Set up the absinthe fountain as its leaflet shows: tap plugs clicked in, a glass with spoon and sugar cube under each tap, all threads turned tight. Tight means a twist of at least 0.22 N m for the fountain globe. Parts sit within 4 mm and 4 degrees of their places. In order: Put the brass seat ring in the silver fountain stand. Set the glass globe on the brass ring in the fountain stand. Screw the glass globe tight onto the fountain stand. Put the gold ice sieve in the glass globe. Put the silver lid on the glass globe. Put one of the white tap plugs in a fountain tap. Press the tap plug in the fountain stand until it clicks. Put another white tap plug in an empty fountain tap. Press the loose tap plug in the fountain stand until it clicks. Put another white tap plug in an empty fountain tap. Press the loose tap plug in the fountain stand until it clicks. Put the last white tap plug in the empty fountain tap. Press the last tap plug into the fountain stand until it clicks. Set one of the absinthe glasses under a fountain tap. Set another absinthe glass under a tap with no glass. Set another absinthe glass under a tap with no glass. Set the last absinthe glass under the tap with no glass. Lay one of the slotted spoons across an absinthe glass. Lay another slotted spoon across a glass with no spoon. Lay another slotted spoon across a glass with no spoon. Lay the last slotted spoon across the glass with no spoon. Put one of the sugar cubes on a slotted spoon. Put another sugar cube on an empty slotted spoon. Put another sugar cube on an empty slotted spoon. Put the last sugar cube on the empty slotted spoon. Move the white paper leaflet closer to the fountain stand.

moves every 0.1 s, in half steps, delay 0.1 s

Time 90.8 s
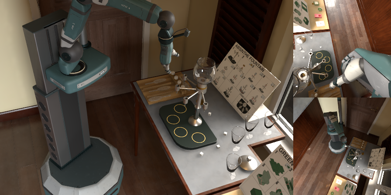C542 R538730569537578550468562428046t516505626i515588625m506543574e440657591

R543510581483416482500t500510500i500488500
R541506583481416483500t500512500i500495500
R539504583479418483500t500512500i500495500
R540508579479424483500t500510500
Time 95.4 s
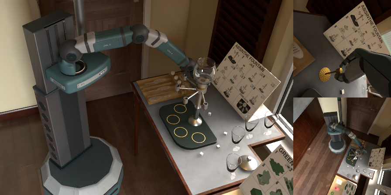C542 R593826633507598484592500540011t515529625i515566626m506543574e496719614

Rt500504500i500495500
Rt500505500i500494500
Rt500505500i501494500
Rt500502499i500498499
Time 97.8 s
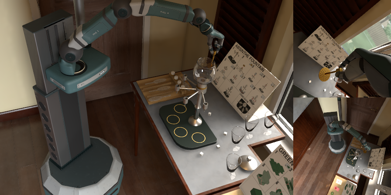C542 R595740615506599485596498529003t515534625i516559625m507545563e477680604

R494386458500506500500
R487398455500506500500
R483420454500506500500
R479440455500506500500
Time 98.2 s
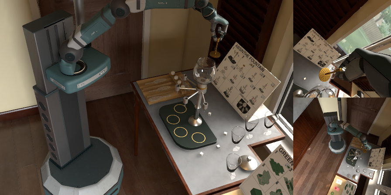C542 R593716606506599485597498524003t515534625i516559625m507545563e475678601

R475462455500506500500
R471480458500506500500
R467498454498506502500
R463512453498506502500
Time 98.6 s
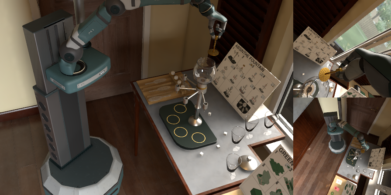C542 R587709596505599484598498519003t515534625i516559625m507545563e470673598

R463522457498506502500
R468524464498504502500
R481516479
R495504491500502502500
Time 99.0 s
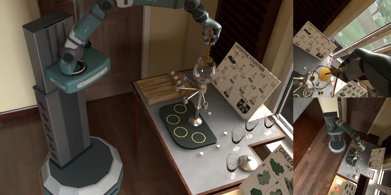C542 R580714588503598483599500516003t515534625i516559625m507545563e463668595

R500500498
hold
R500502500
R500512500
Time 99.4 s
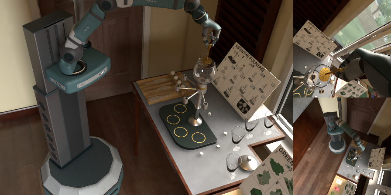C542 R580714588502599483599500515003t515534625i516559625m507545563e462667595

R500530500500500498500
R498560500
R498582500500500498500
R500584500
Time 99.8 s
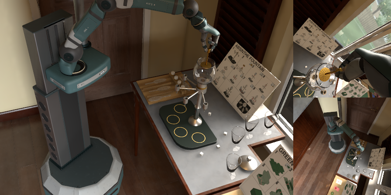C542 R580724588503598483599499515003t515534625i516559625m507545563e462667595

R500574500
R498556500
R498542500
R500530500
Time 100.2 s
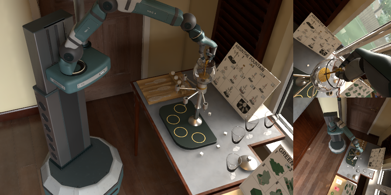C542 R580739588504598483599499515003t515533625i516559625m507545563e463668595

R500524500
R500518500
R498512500
R498510500
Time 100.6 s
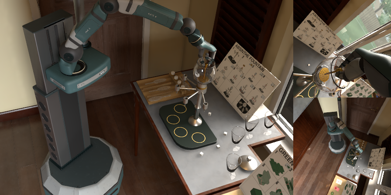C542 R580744588504598483599499515003t515533625i516559625m507545563e465669595

R500506500
hold
R500500500
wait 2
Rt501506498i501495498
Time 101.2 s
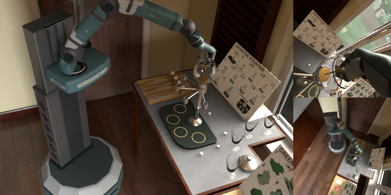C542 R580745588504598483599499515004t515533624i516560625m507545563e465669595

Rt501500500i500499500
Rt500498500i500502500
Rt500496500i500504500
Rt500494500i500506500m500500502
Rt500496500m500497504
Ri500502500m500499507
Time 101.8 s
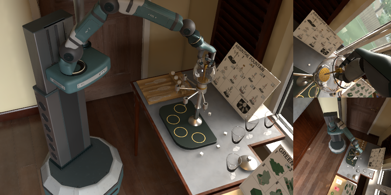C542 R580745588504598483599499515011t515528625i516565626m507545564e465669595

Rm500500504
R500492498m500500503
R500478498m500500502
R500462500
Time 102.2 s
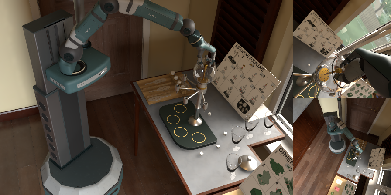C542 R580744588504598483599499515012t515527625i516566626m507543569e465669595

R498448500t500501500m499500502
R500446500m499500502
R500452500m500500502
R500466500m500500502
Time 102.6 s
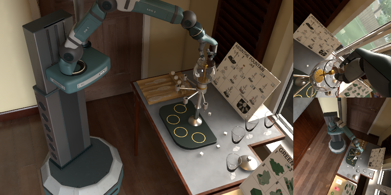C542 R580733588504598483599499515011t515528625i516566626m506543571e463668595

R500484500m500500502
hold
Rm500501501
Rm500501501
B503500498
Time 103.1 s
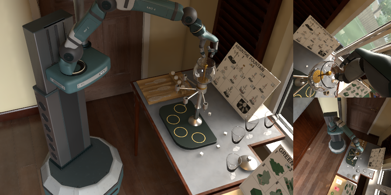C542 R580730588504598483599499515011t515528625i516566626m506543574e462667595

B513500491
B527499479
R505504493500500500500 B540498462
B550497453
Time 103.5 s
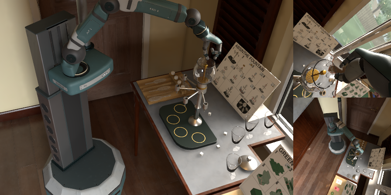C542 R585730579504598482599499513012t515528625i516566626m506544574e467667591

R499500496 B556496450
B559496449
R500500498 B559496451
B556496455
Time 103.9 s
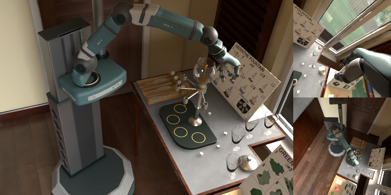C542 R598730538501598482600499500012t515528625i516566626m506544574e481667567

B548496462
B537497471
R497496507 B524497483
R497496509
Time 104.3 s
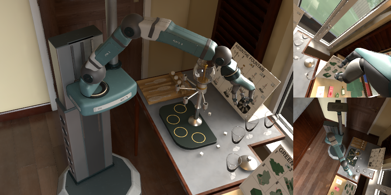C542 R603731503499598483599499489012t515528625i516566626m506544574e491667543

hold
hold
R500500498
hold
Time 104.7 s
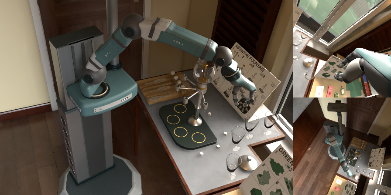C542 R604730504499598482599499489012t515528625i516566626m506544574e492667541

hold
hold
hold
hold
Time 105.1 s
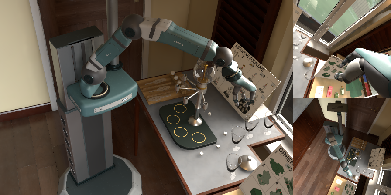C542 R604730503499598482599499489012t515528625i516566626m506544574e492667541

hold
R507518505500498500500t500494500i500505500 B500500500
R513540508498496500500t500492500i500507500
R524564511496492501500
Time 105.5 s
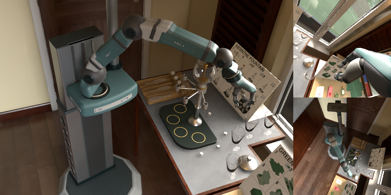C542 R605733504499598482599499490015t515526625i516568626m506544574e493668541

R531582516496490501500i499503500
R538600521496488499500t500499500
R542612522494488499500
R544618524494486499500
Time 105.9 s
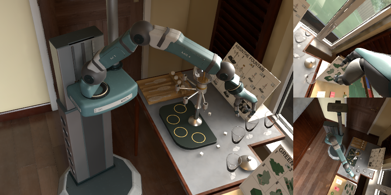C542 R612752507500598479600499497023t515520625i515573626m506544574e500673540

R544620524494486499500
R544620526494486499500
R544622526494488499500
R544620524494488499500
